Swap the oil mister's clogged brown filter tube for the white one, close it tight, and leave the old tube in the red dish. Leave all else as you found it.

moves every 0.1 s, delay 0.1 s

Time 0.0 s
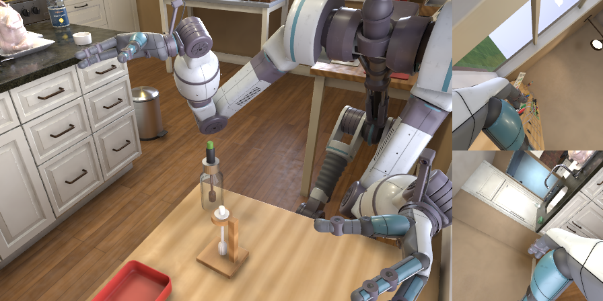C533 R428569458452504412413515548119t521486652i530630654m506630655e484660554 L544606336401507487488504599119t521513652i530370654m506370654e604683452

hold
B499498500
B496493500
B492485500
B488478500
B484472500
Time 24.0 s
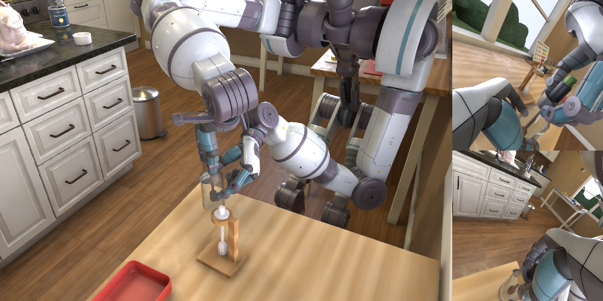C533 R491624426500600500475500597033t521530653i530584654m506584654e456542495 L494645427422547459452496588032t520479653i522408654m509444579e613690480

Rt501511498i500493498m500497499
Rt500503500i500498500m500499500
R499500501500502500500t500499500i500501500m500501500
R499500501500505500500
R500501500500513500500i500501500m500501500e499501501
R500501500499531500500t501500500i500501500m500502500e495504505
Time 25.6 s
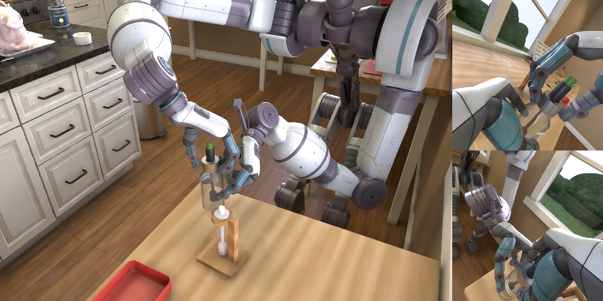C533 R492625427499600502597501475042t521526653i530589654m505588654e438543532 L493645427421547459452496588032t520479653i522408654m509444579e614689480

R501498500498550499500i499499500e502465539 Lt504465491
R500499500498543499500
R500498500498536500500
R501500500498532501500i500499500e527441501
R500499499498530501500
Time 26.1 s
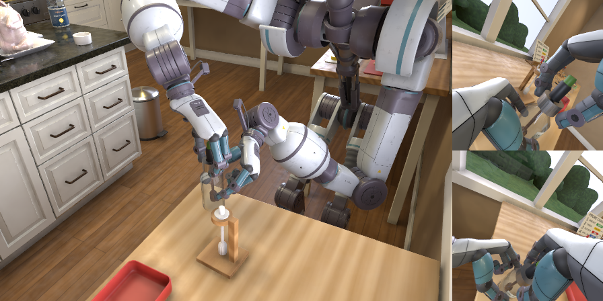C533 R492625426500600501554501416042t521526653i529588655m505588654e444521542 L493645427421547459452496588032t521479653i522408654m509444579e614689480

R500498500499524501500e536443488
R501499501500518500500e520471494
R500500501500515500500e509488498
R498501501500515501500e507491498
R499500500500515501500e507491497 L499500500
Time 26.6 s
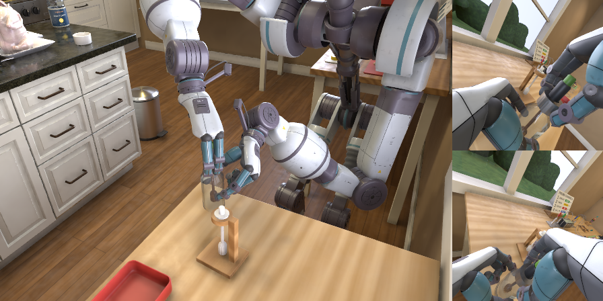C533 R492624426500600500524500403042t521526653i530588655m505588654e453506540 L494645427421547459452496588032t521479653i522408654m509444579e614690480

R501499500500515500500e501498500
R502499499500515500500e493509503
R501501500500520500500e483523505
R499501500499529500500e476538503
R499500499499537500500t500501500i500501500e475544496
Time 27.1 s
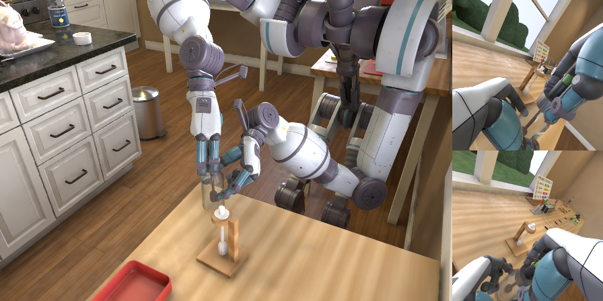C533 R492624426500600501485501401042t521526653i530588655m505588654e448513541 L493645427421547459452496588032t521479653i522408654m509444579e613689480

R499500499499544501500m500501500e488530480
R501500499500548501500
R502500498500551501500e520490450
R501500498501553501500t501502500e522494445
R500500499501555501500
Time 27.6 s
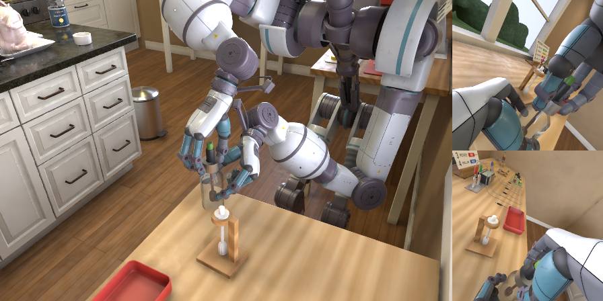C533 R492624426501600499420500439043t521526653i530589655m505589654e448519528 L493645427422547459452496588032t522479653i522408654m509444579e613690480

R500502501501557500500e526501445
R500501501501557500500
R501500500502557500500t501503499e525504455
R501501500502553500500
R501501500502542500500
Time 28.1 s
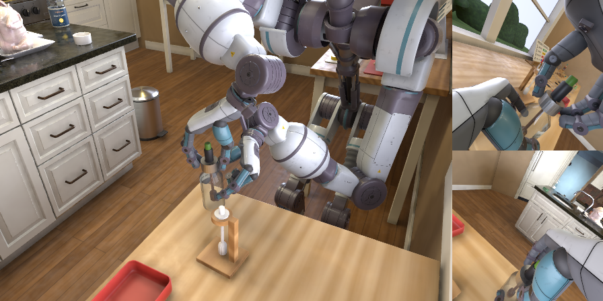C533 R491624426500600498407501536042t521527653i530589655m505589654e460521504 L494645427422547459452496588032t522479653i522408654m509444579e613689480

R500501501502527500500
R500500501502513500500
hold
Rt501502500
R500501500
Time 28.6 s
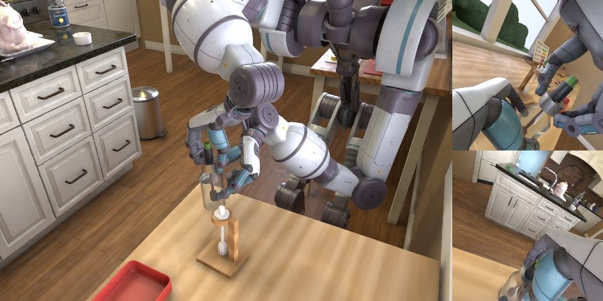C533 R491624426500600500424500565042t521527653i530589655m505589654e463524497 L494645427422547459452496588032t521479653i522408654m509444579e613689480

Rt501500500i500497500m500498500 L500501500
R499500500500499500500t500499500i500495500m500495500
R499500500500497500500
R500500500500493500500i500499500m500499500e500495504
R500500500500483500500t501508499i500497499m501500500
R500500499500466500500t502521496i500489497m501496498e494491516
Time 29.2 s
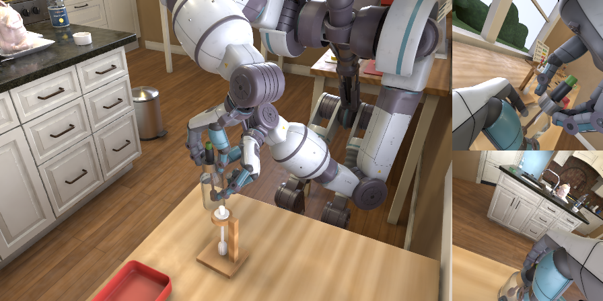C533 R491624426500600500421500561039t521525653i530584655m505585654e463523497 L494645427422547459452496588032t522479653i522408654m509444579e614689480

R500500500500453499500t503533491i500482494m501492497
R500500501500447499500t503532491i500481494m500491497e472508537
R500500501500446500500t502532490i500479493m500490497e465517544
R500500501499446500500i499479494e462525551
R500500501499446500500t502530491i499480494m500491497
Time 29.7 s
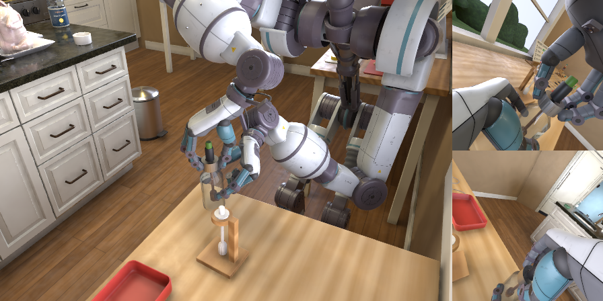C533 R492624426500600501401500486032t522530653i531583654m506583654e454524511 L493645427421547459452496588032t521479653i522408654m509444579e614689480

R499500501499446499500t502527492i499482494m500492497
R499500501499447499500t501525493i499484495m501493497e475517559
R499500502499450499500t501522494i499486496m501494498
R499500501499454499500t500521495e486513544
R499501501499459499500t500520495m500495498
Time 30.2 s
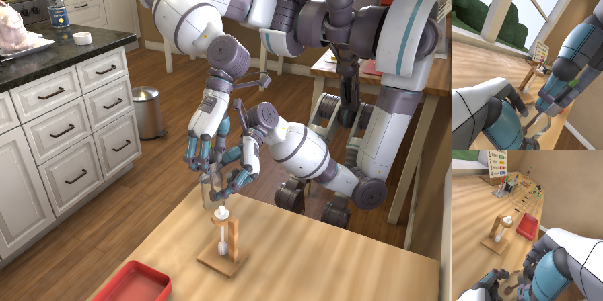C533 R492624426499600501461500408033t522530653i530583654m506583654e438535542 L493645427422547459452496588032t521479653i522408654m509444579e613689480

R499501501500465499500i499487496
R498501501500468499500i499487497e497505515
R498501500500469499500
R498501500500470499500t500522494i500485496m500494498
R498501499500471499500e490531506
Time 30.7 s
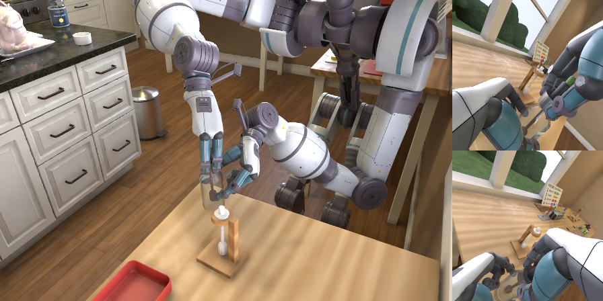C533 R493624426499600500522500402033t522530653i530583654m506584654e435538549 L493645427422547459452496588032t522479653i522408654m509444579e613689480

R498501499500471499500e488546502
R498501501501469499500
R498501501501467499500
R499501500501465500500
R499501500501461500500
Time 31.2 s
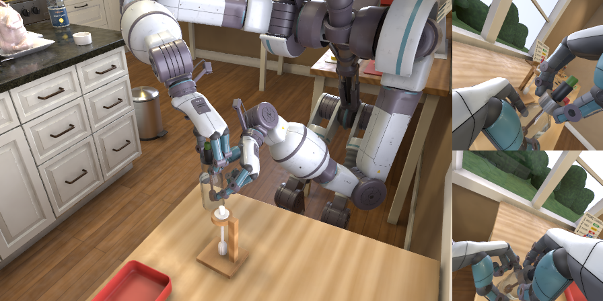C533 R492624427500600499571500429033t522530653i530583654m505584654e432557546 L493645427422547459452496587032t522479653i522408654m509444579e613690480

R499501500501457500500e504519464
R499501500501453500500
R499501499501449501500e511511451
R499501499502447501500e515507446
R499501499502446501500e519500444
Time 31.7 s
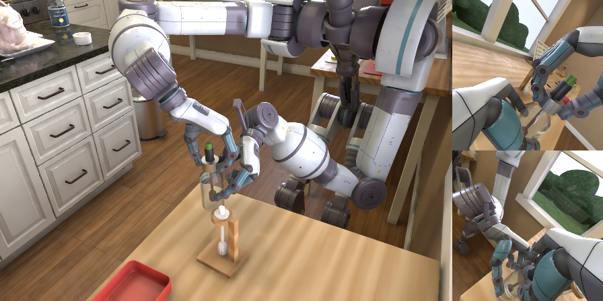C533 R492624427500600498600500495033t522530653i531583654m505584654e434565531 L493645427422547459452496587032t522479653i522408654m509444579e613690480

R499501499502446501500e521494448
R499500499501446502500e523488450
R500500499501445502500t500523494i499484496m501493498e523487456
R500500499501445502500e526466462 Le502500500
R499500499501446502500e528448468
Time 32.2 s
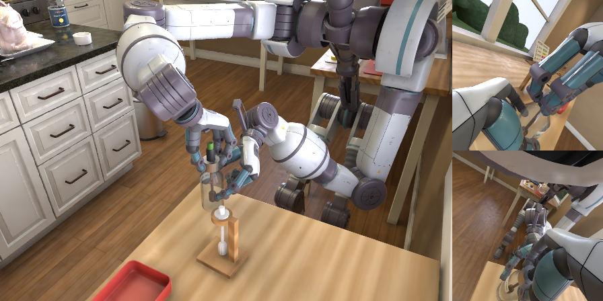C533 R492624427502600499552500585032t521530653i531583654m505584654e447558503 L493645427422547459452496587032t522479653i522408654m509444579e613690480

R499499499500446502500t500522494e526448477
R500499499500451502500i499486496e521463483
R500499499500461502500t501521495m501494498e517468490
R499499500500474501500
R499499500500488501500t501520495i499487496
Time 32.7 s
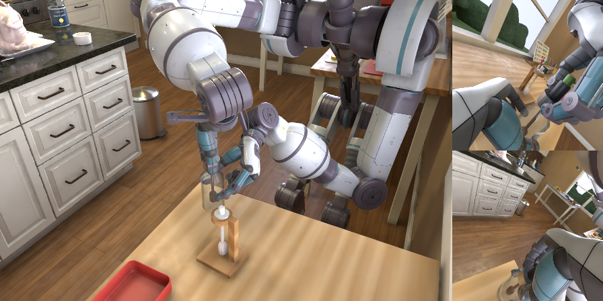C533 R491624426500600500472500596033t521530653i530582654m506584654e457539495 L494645427422546459452496588032t521479653i522408654m509444579e614689480

Re502495500
R500500500
hold
Rt501512497i499493498m500497499
Rt500501500i500499500m500499500
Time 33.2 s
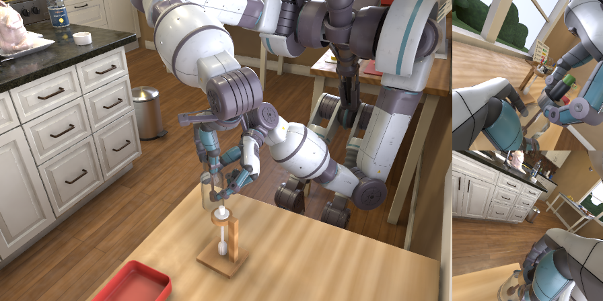C533 R491624426500600500467500594033t520530653i530582654m506584653e458538495 L494645427422547459452496588032t521479653i522408654m509444579e613690480

R500499500500503500500t500499500i500501500m500501500
R500499500500506500500
R500500501499516500500t500500499i500501500m500501500
R500501501499534500500i500501500m500501500e494505506
R499501501500548500500t500499500i500502500m500502500
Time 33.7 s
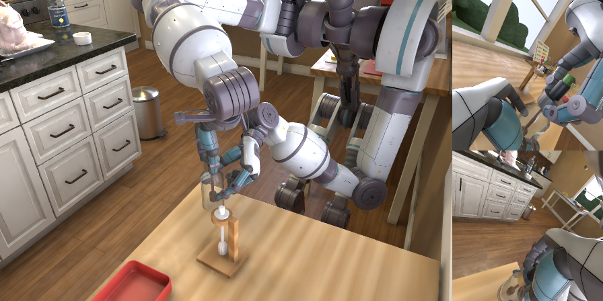C533 R492623427500600500478500597037t520527653i530584654m506585654e457539496 L494645427421547459452496588032t521479653i522408654m509444579e613690480

R499500500500553499500e487507516
R500500500499553499500e484505522
R500499501499553499500e481502530
R500499501499554499500
R500500500499554499500e474512544
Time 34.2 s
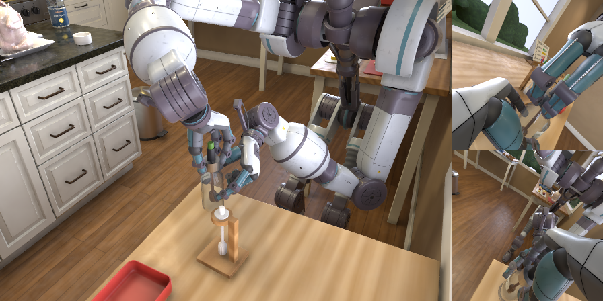C533 R492624427499600500563501578040t520526653i530586654m506587654e450542504 L494645427421547459452496588032t521479653i522408654m509444579e613690480

R500500500499554498500i500499500
R500500500499553498500e480499551
R500500500498553499500
R500499499498554500500e490482551
R500498499498552499500e496475545
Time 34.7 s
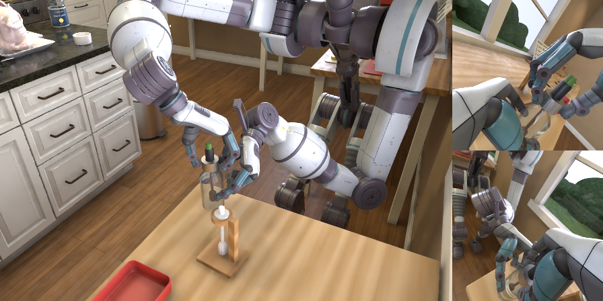C533 R492624427499600501600501492040t520526653i531586654m506587654e439542528 L493645427421547459452496588032t522479653i522408654m509444579e613690480

R500498499498548499500e504464536
R500499499498544499500i500498499e513454524
R500499499498533500500
R500499500498521500500t500501500
R499500500499515500500
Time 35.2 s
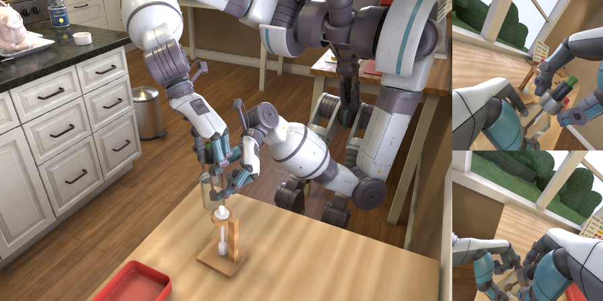C533 R493624426500600501560501420040t520526653i531586654m506587654e444520542 L494645427421547459452496588032t522479653i522408654m509444579e613690480

R498500500499514500500i499498500
R499499500499514501500
R500499500500514501500e523467491
R500500500500514501500e512483496
R499500499500514500500e505492500
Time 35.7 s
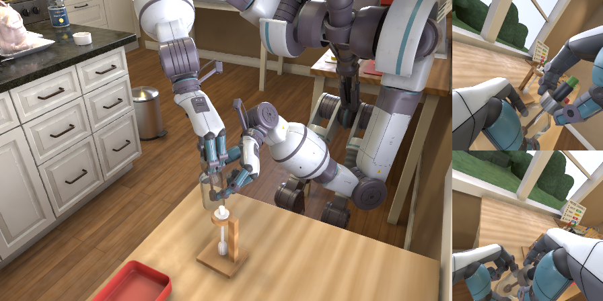C533 R493623426500600500538500407040t520527653i530586654m506587654e453507540 L494645427421547459452496588032t522479653i522408654m509444579e613689480

R498500500500515500500e506491499
R499500500500517500500e508490497
R501500500500517500500e505494498
R501500499500517500500e496505502
R500500499500517501500e488516504
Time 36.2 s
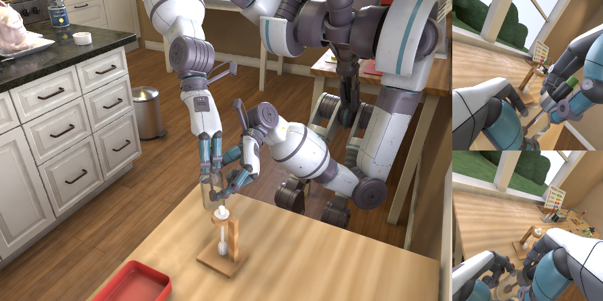C533 R492624426500600500510500401039t520527653i530586654m506587654e454505540 L494645427421547459452496588032t521479653i522408654m509444579e614689480

R499501500500520501500e481526506
R499501500500529500500e476538502
R500501499499538500500t501500500i500498499e476544493
R499500498499545500500e490529476
R500500499500550500500
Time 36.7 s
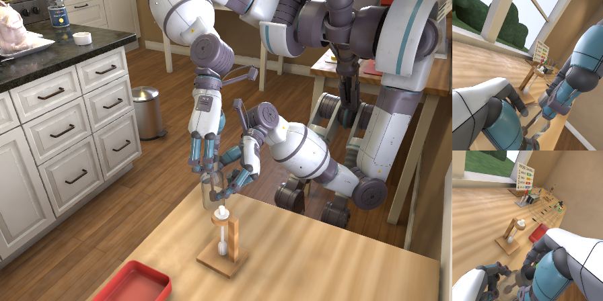C533 R492624426501600500459500409040t520526653i530585654m506587654e445521537 L494645427422547459452496588032t521479653i522408654m509444579e613690480

R501500498500552501500e510510450
R502500498501551501500t501502500e507524448
R500501500501551501500
R499502501501552501500i500501501
R501501500502546501500e525494456
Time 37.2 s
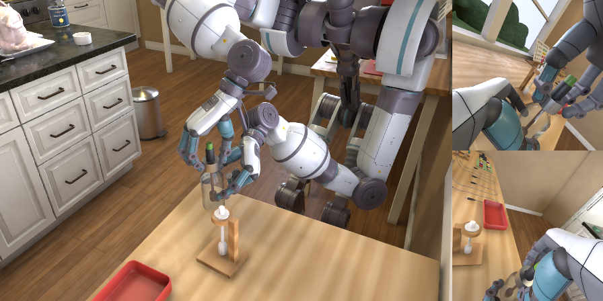C533 R491623426501600498402500478040t520525653i530584653m506587654e450529513 L493645427422547459452496588032t522479653i522408654m509444579e613689480

R502501499502536500500t502503500e523490467
R502499499501523501500t502503499
hold
R500501500501502500500
R499501500
